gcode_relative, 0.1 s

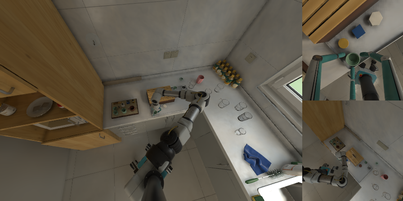R 346 -423 38, 0 0 -100, -98 18 0, 57, tips 0 -35 200, 30 17 199, -30 18 199. Base. Head -46 59. Camera 48 -60 1074, 36 -37 -86, -72 -70 0

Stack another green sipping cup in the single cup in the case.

G91 G1 X0.0 Y0.0 Z0.0 A0.0 B0.0 C0.0 S57.6
